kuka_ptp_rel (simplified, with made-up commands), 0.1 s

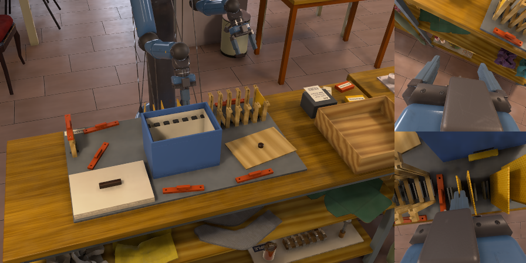R joints 1 11 104 -6 -90 12, 584 -248 109, 42 -11 -90, -26 -97 -1, 2. L joints 0 -28 142 0 -74 0, 391 216 142, 64 0 -77, 0 -100 0, 94. Torso joints 692. Base. Camera 1832 -1006 1200, -64 42 -65, 53 85 2

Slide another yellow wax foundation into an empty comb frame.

R: PTP_REL {A1 0.01, A2 0.29, A3 0.75, A4 0.00, A5 -1.03, A6 -0.11}
R: GRIP(3.2)
